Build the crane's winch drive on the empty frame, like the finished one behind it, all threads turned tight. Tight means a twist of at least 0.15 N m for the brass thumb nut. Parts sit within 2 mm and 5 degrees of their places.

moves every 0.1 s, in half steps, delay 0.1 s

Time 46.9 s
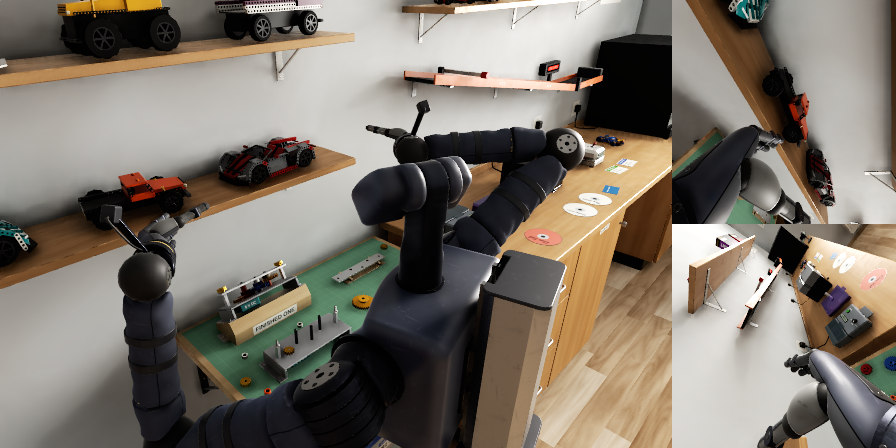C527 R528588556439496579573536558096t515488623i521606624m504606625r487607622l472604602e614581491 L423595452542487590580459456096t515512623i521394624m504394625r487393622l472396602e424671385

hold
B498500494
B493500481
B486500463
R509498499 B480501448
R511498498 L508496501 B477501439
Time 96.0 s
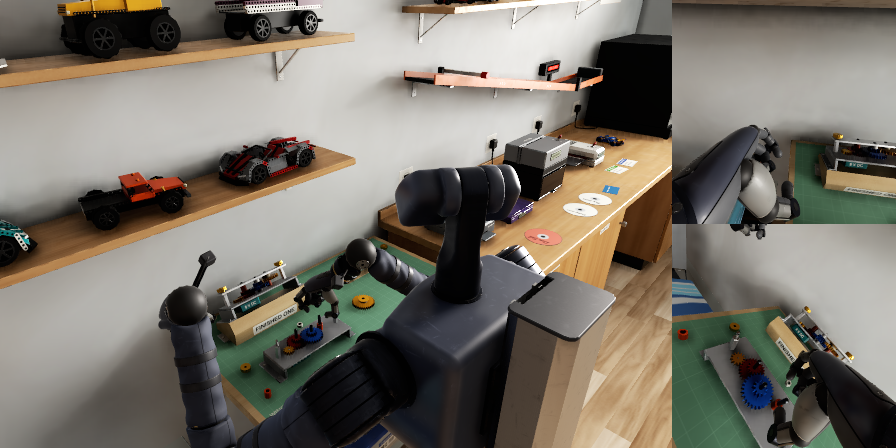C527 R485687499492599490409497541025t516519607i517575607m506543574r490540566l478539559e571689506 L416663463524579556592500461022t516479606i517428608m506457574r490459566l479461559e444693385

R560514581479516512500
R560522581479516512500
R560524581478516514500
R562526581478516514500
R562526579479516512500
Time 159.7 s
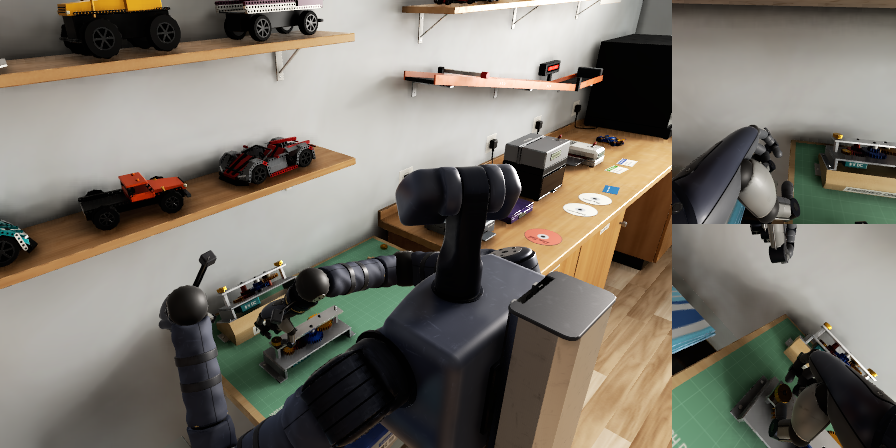C527 R458690474500600500416500554019t517523607i517571608m506543574r490541565l479540559e538664510 L416663463524579556592500461022t516479606i517428608m506457574r490459566l479461559e444693385

R530470554500506500500t500499500i500501500r500499501
R544482579500508500500l500499501
R550496594500510500500e578492545
R552504596500510500500
R552504596500510500500
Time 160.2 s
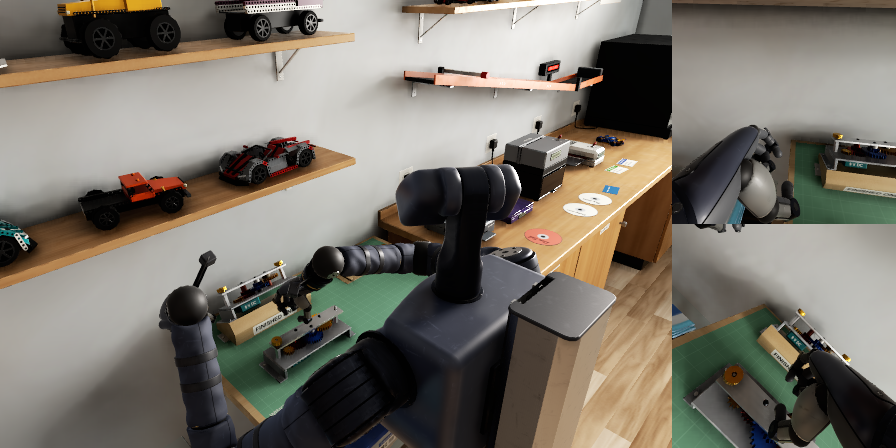C527 R469687494499600500420499560020t517523607i517571608m506543574r490540566l478539560e555662520 L416663463524579556592500461022t516479606i517428608m506457574r490459566l479461559e444693385

R554506596500510498500
R552506596500510500500
R552508596500510500500e581488517
R552508596500510500500e579482514
R552506596500510500500
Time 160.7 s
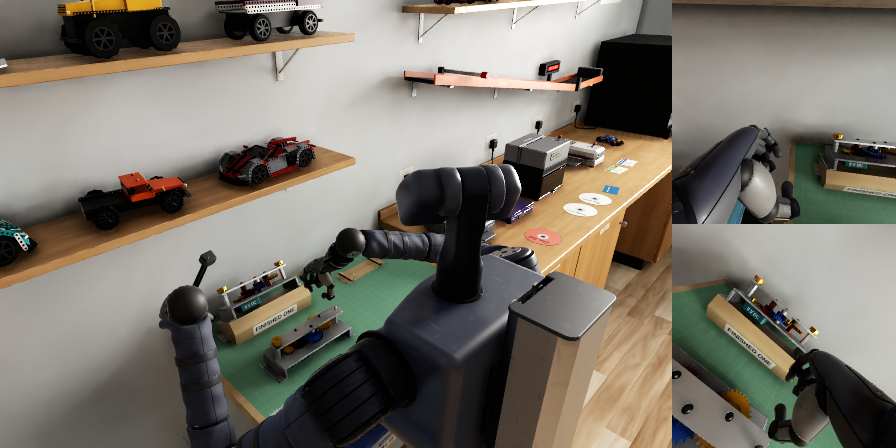C527 R485689523500600500427500568020t517523607i517571608m506543574r490540566l478539560e578659525 L416663463524579556592500461022t516479606i517428608m506457574r490459566l479461559e444693385

R552506596500510500500
R552506596500510500500
R552506596500510500500
R552506594500510500500
R552506594502510500500
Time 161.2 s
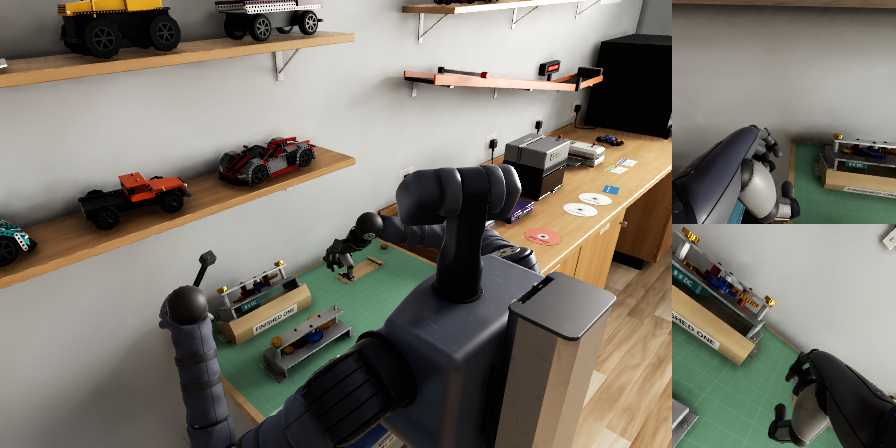C527 R498691547500600499433500574020t517523607i517571608m506543574r490540566l478539560e594656525 L416663463524579556592500461022t516479606i517428608m506457574r490459566l479461559e444693385

R552506596502510500500
R552506596500510500500e528484499
R552506596500510500500e520484500
R552506596502510500500e516488500
R552508594502510500500
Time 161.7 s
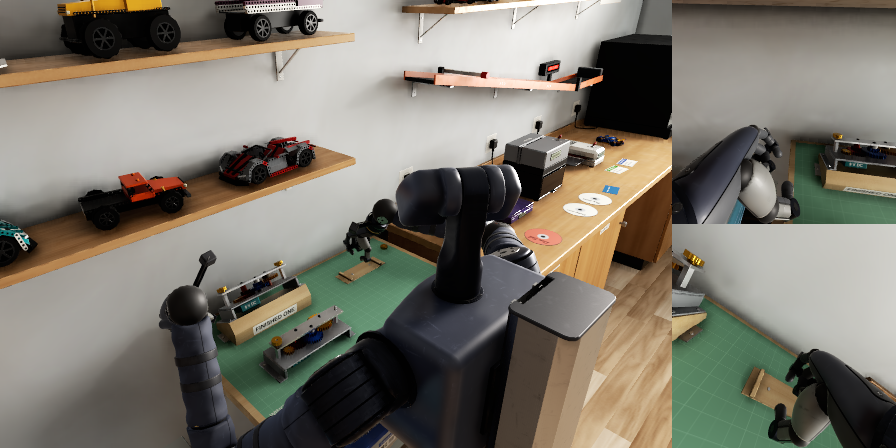C527 R512692574500600500440500580020t517523607i517571608m506543574r490540566l478539560e602653525 L416663463524579556592500461022t516479606i517428608m506457574r490459566l479461559e444693385

R552506596500510500500
R552506596500510500500
R552506596502510500500
R552506596502510500500
R549514592502510500500
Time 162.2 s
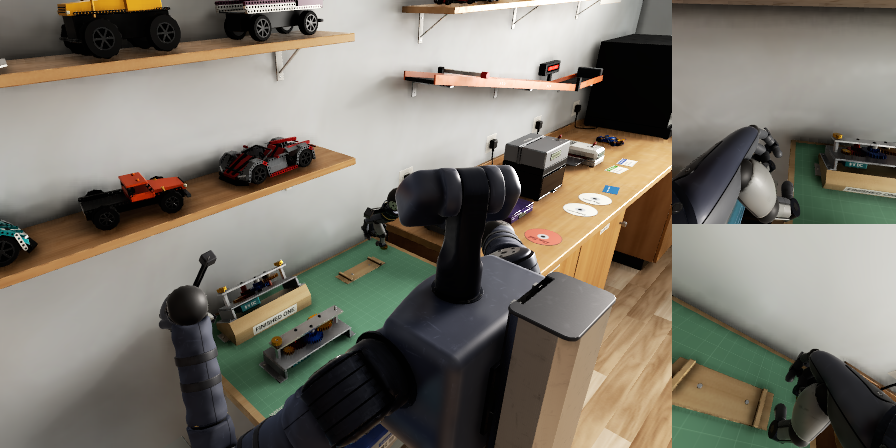C527 R527694601500600499448500585020t517523607i517571608m506543574r490540566l478539560e598652526 L416663463524579556592500461022t516479606i517428608m506457574r490459566l479461559e444693386

R545530587502510500500
R537542568502508498500
R522550541500506498500
R508540517502504500500
R502520504502502500500
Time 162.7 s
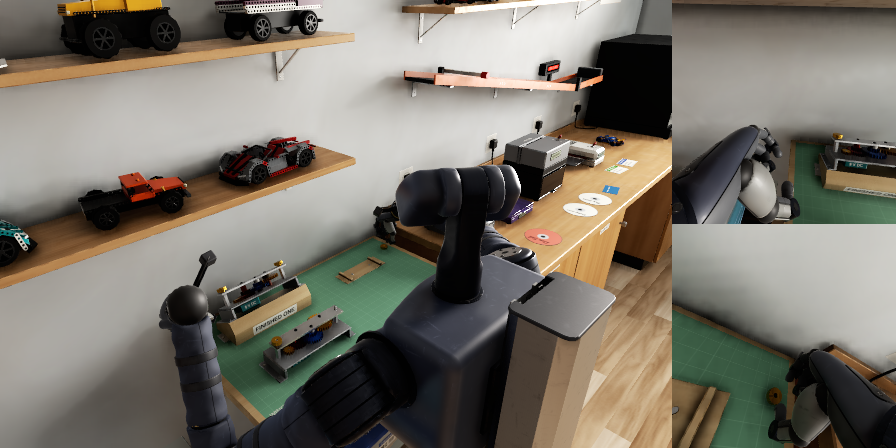C527 R535705616500600500454500589020t517523607i517571608m506543574r490540566l478539560e588654527 L416663463524580556592500461022t516479606i517428608m506457574r490459566l479461559e444693385

hold
hold
hold
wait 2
R500500502
hold
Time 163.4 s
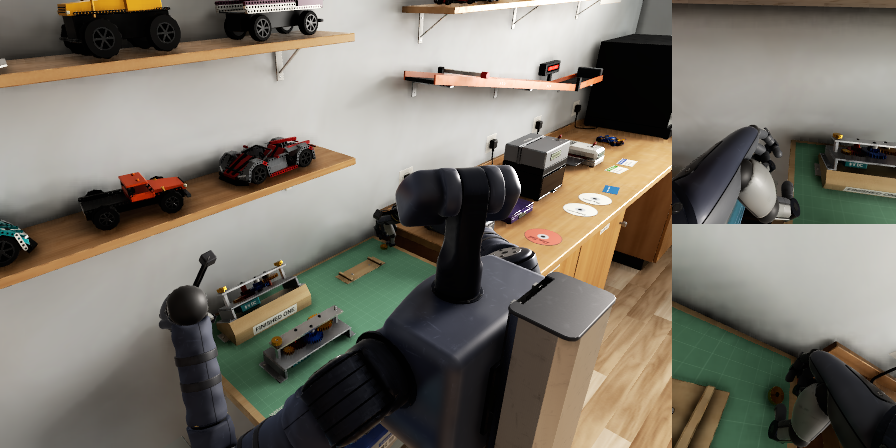C527 R535705616500600500454500589020t517523607i517571608m506543574r490540566l478539560e588654527 L416663463524579556592500461022t516479606i517428608m506457574r490459566l479461559e444693386

hold
hold
R500516498
R500530498
R500532500
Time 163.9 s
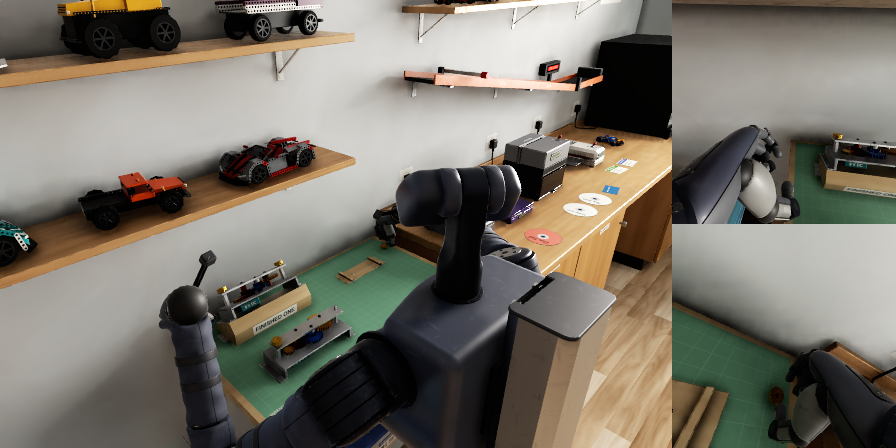C527 R535708616500600500454500589020t517523607i517571608m506543574r490540566l478539560e587655526 L416663463524579556592500461022t516479606i517428608m506457574r490459566l479461559e444693386

R500522500
R500512500
hold
R500500500
hold
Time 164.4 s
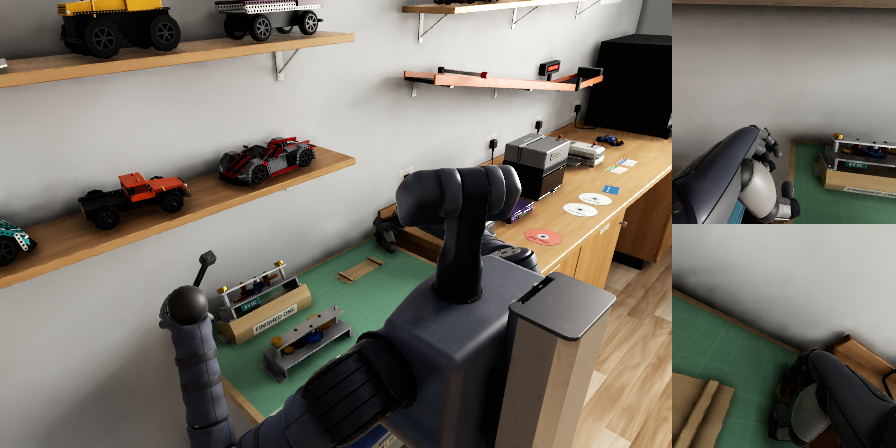C527 R535712616500600500454500589020t517523607i517571608m506543574r490540566l478539560e586656526 L416663463524579556592500461022t516479606i517428608m506457574r490459566l479461559e444693386

Rt500504500i500496500
Rt501505500i501495500
hold
Ri501495500
Ri500495500
Ri500498500
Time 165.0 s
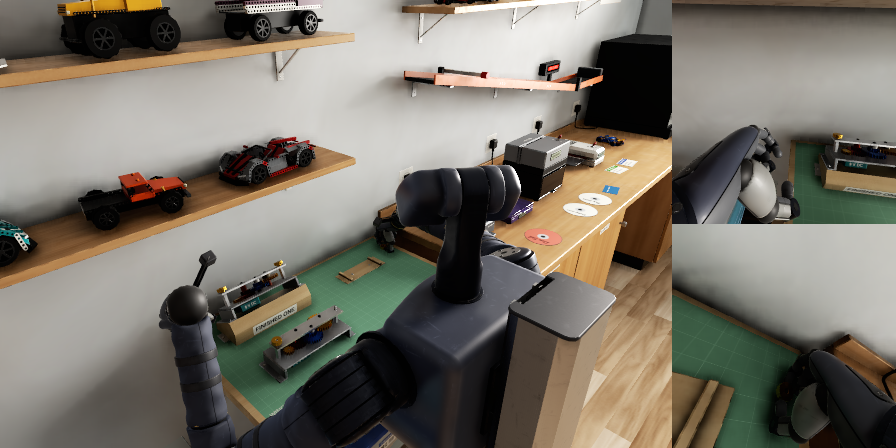C527 R535712616500600500454500589012t518527607i518565608m506543574r490540566l478539560e586656526 L416663463524579556592500461022t516479606i517428608m506457574r490459566l479461559e444693386

Rt500500499i500499499r500500499l501500499
Rt500504498i501496498m500500497r500500497l501501498
R500498498t500506497i501494497l501501497
R498490498m500500497r500500497
R497478494t500507498i501492497m500500497r500500497l501500498
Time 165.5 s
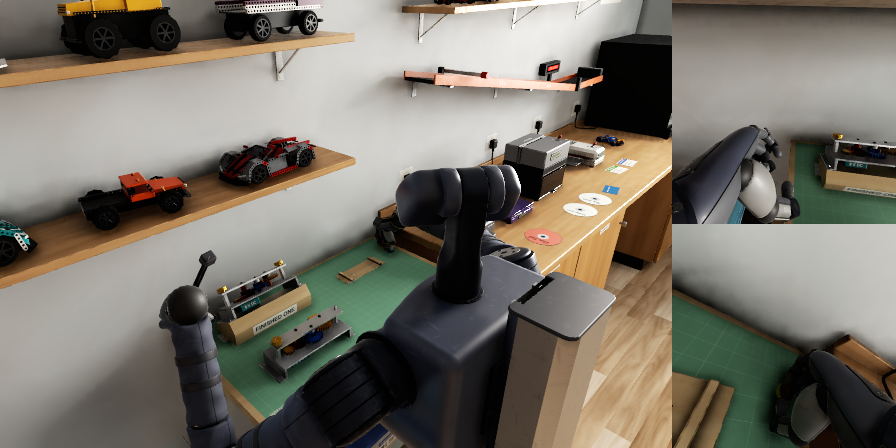C527 R535711616500600500454500589010t518528606i518564607m506543571r490540563l479540557e587656526 L416663463524580556592500461022t516479606i517428608m506457574r490459566l479461559e444693386

R491464475500492500500m500500497r500500497l500500498e534486502
R483456454500482500500m500500497r500500497l500500498
R475458431500472500500m500500497r500500497l500500498
R469468414500466500500
R464476408498462500500m500500497r500501497l500501498
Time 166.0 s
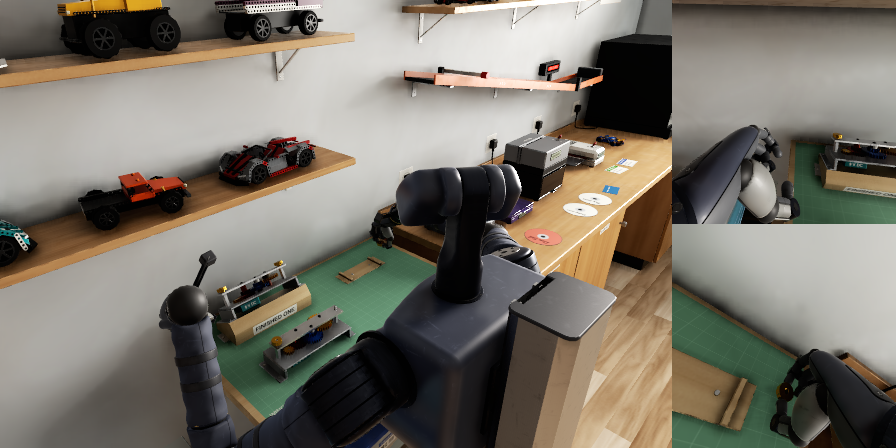C527 R530702602500600501438500578010t517529606i518564608m506543566r490540559l479540554e600654525 L416663463524579556592500461022t516479606i517428608m506457574r490459566l479461559e444693385

R462482407498462502500
R464482408498462502500 L500500500
R464482406498462500500m500501498r500501499l500501498
R464482406500462500500e521492496
R462482407500462500500e514492498
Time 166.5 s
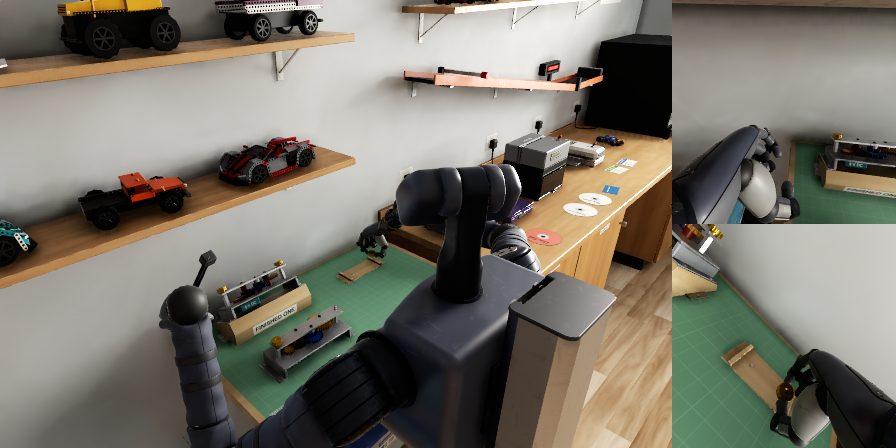C527 R519696574500600501413500548010t517529606i518564608m506544563r490541557l478541551e608653523 L416663463524579556592500461022t516479606i517428608m506457574r490459566l479461559e444693386

R464482408498462502500m500501500r500501499e506496499
R462482407498462502500
R464482408498462500500
R464484408498462500500
R464482408500462500500
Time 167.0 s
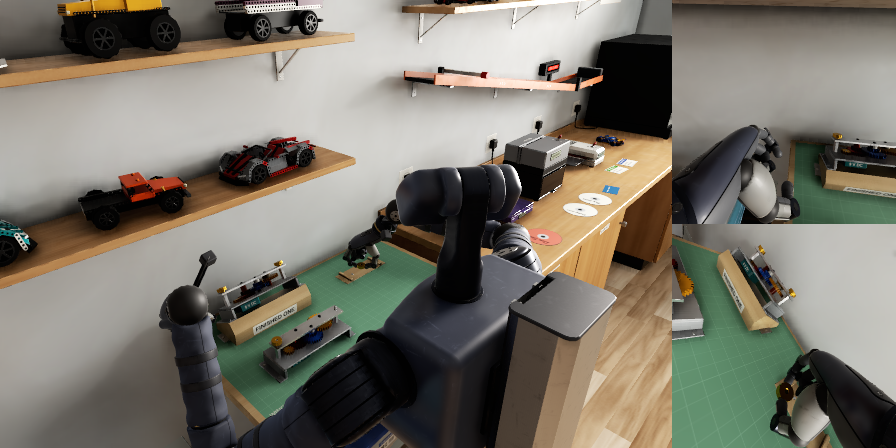C527 R510692550500600500402500518010t517529606i518564608m506545563r490542556l478541551e608653523 L416663463524579556592500461022t516479606i517428608m506457574r490459566l479461559e444693385

R464482408500462500500
R464482408498462500500
R464482408498462500500
R463484410500464500500e463506508
R464486408498464500500e457504509
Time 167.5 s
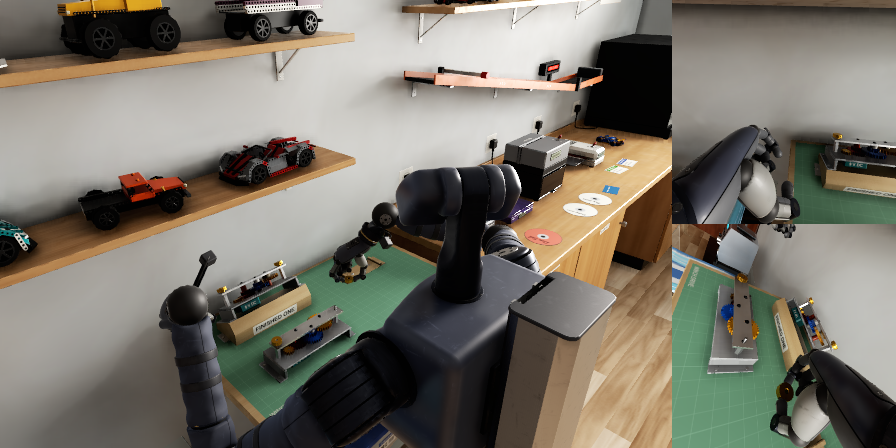C527 R499687522500600501402500478010t517529606i518564608m506545563r490542556l478541551e600655524 L416663463524580556592500461022t516479606i517428608m506457574r490459566l479461559e444693385

R465488410498464500500
R469492416500466500500
R475504437500474500500
R484514458498482500500
R492512479498490502500
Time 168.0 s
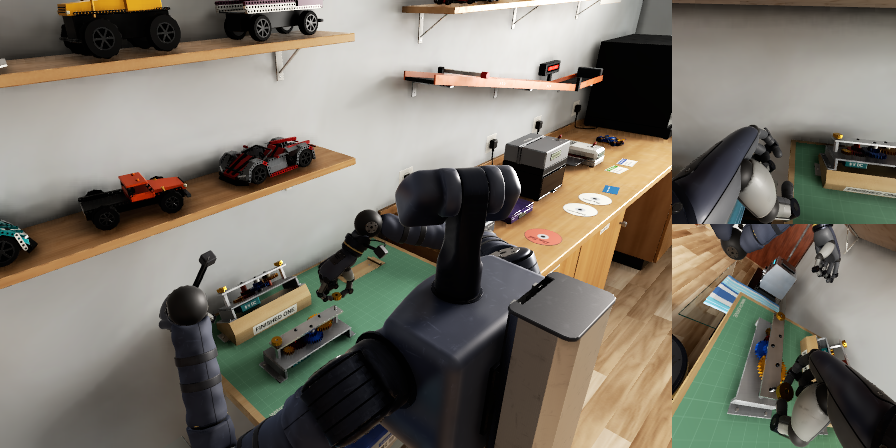C527 R492687505500600500410501456010t517529606i518564608m506545563r490542556l478541551e589658525 L416663463524579556592500461022t516479606i517428608m506457574r490459566l479461559e444693386

hold
hold
R500498502500500500500
R500500502
R500506500
R500510500500500502500
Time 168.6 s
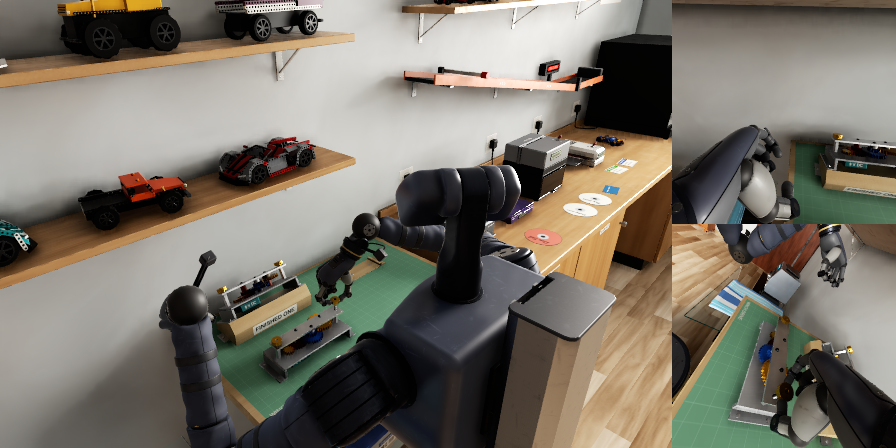C527 R492688505500600500411500454010t517529606i518564608m506545563r490542556l478541551e588659525 L416663463524579556592500461022t516479606i517428608m506457574r490459566l479461559e444693386

R502510502
R502508502
R500508500
R500508498
R500508500
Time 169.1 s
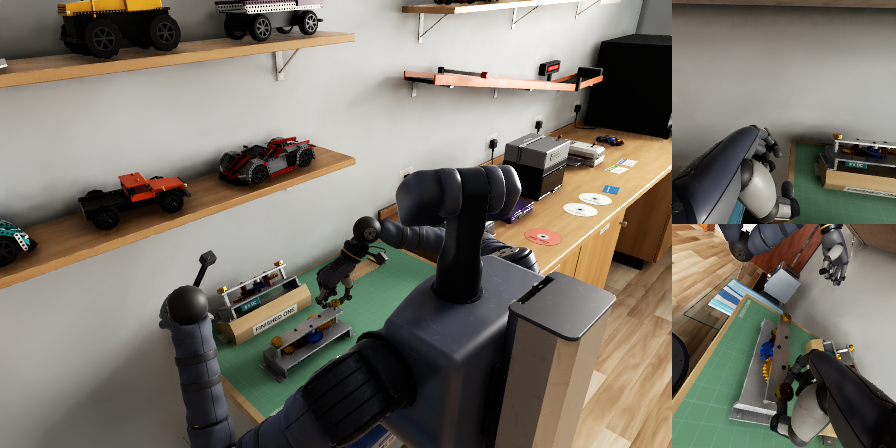C527 R492691505499600500411499454010t517529606i518564608m506545563r490542556l478541551e589660525 L416663463524579556592500461022t516479606i517428608m506457574r490459566l479461559e444693386

R500506500500502500500
R500504500500516500500
R500502500502532500500
R502500500500538500500
R502500500500538500500
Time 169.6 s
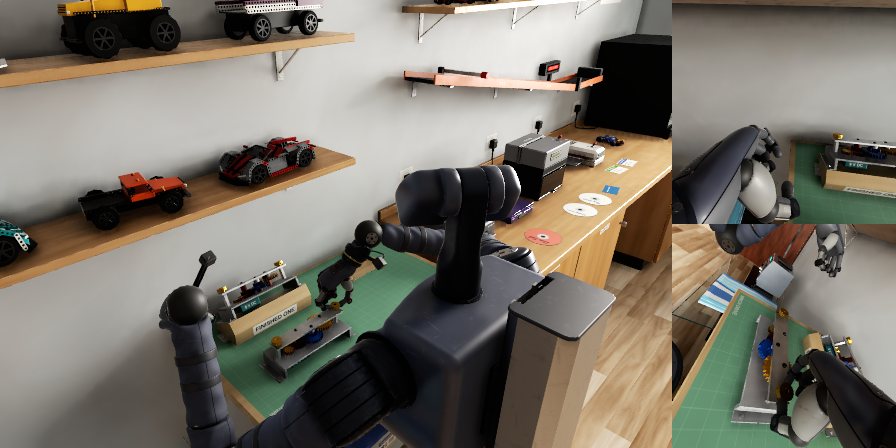C527 R492692505499600500405499469010t517529607i518564608m506545563r490542556l478541551e592660524 L416663463524579556592500461022t516479606i517428608m506457574r490459566l479461559e444693386

R500500500500538500500
R502500500500534500500
R500500500500522500500
hold
hold
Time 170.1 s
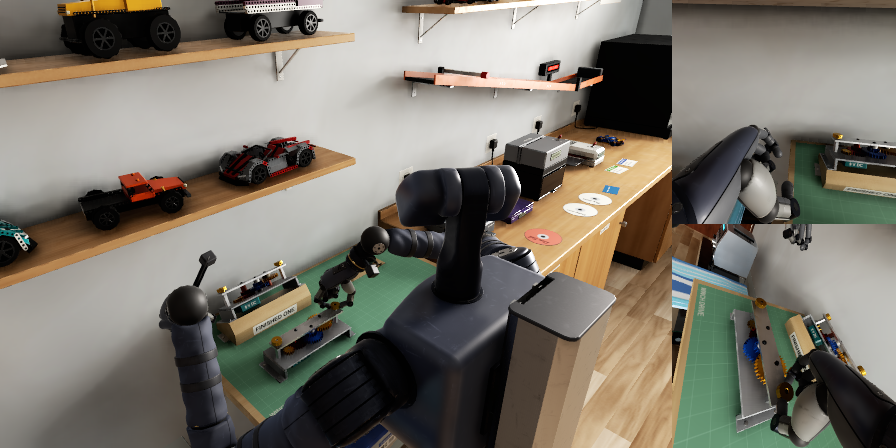C527 R492692505499600500400499496010t517529606i518564608m506545563r490542556l478541551e593661524 L416663463524579556592500461022t516479606i517428608m506457574r490459566l479461559e444693386

R514496518500488500500t500505498i501493497r500501500
R521492532500476500500t500502499i500498499
R489496525500472498500t499498500i500499499r500499500
R456498499500470500500t500494501i500501499r500499500
R470500477500470500500t499493501i499506500m500499502r500499502l500499501
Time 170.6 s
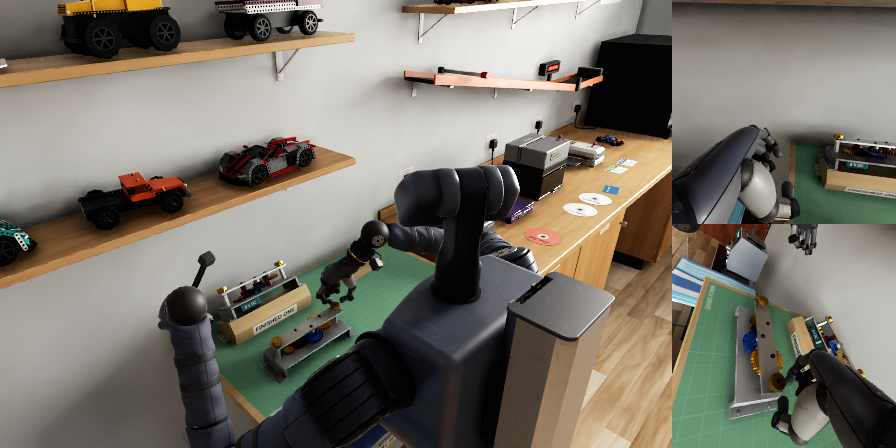C527 R491691509500600500402500479009t517530606i518564607m506545563r490542556l478541551e589660525 L416663464524580556592500461022t516479606i517428608m506457574r490459566l479461559e444693386

R504500462500470500500t500495500m500499506r500498503l500499503
R517500452500470500500t502497500
R518502448498474498500t507499500r500499502l500500503
R529500471498484500500t508501499r500500502e522492500
R543498509500494500500t505502499 L494502495
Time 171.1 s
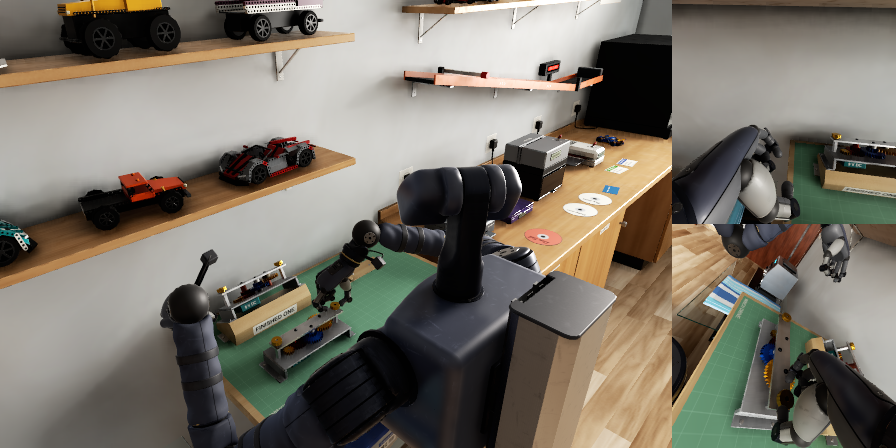C527 R493691500500600500411500454018t517523606i517569607m506544569r490540560l478541554e589660525 L416663463524579556592500461022t516479606i517428608m506457574r490459566l479461559e444693386

R523500531t500501500m500500502r500500502l501500502
R492502535m500500504r500500502
R481500542r500500502 L500500502
R485502547r500500502l500500502
R470504519i500495499r500500502
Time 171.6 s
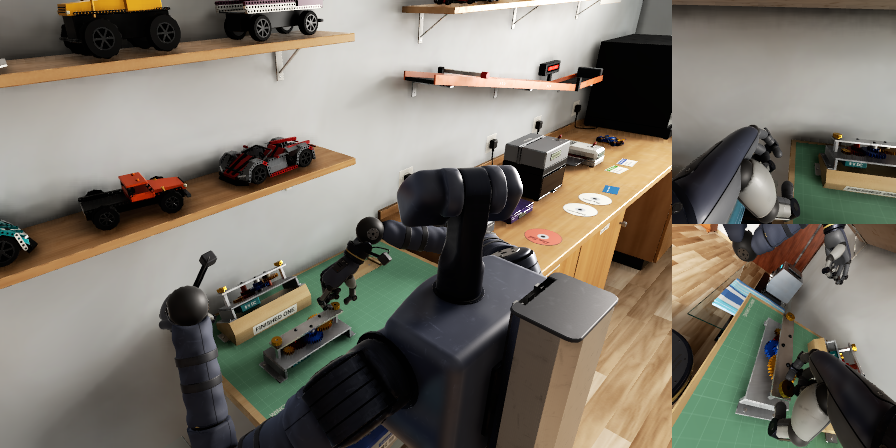C527 R493691508500600500411500453019t517524606i516573608m506544573r490540562l478541556e591659525 L415663463524579556592500461022t516479606i517428608m506457574r490459566l479461559e444693385

R453502487i500496499r500500502
R477498469i500499500m500500501r500500502l500499501
R512498465l501499502
R521500458i500501500
R517502452
